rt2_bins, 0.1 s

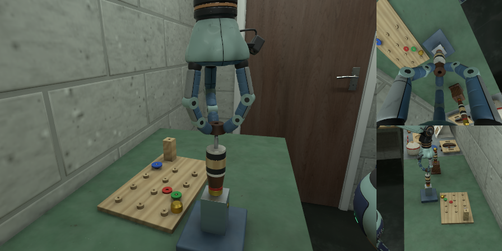R 299 328 1085, -1 -1 -100, -65 76 0, 21, tips 0 -18 147, 17 10 147, -16 10 147. Base. Camera 133 633 1190, 56 -77 -30, -82 -58 -2

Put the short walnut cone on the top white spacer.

0 128 128 124 128 128 128 243 128 128 128 128 128 128 128 128 128 128 128 128
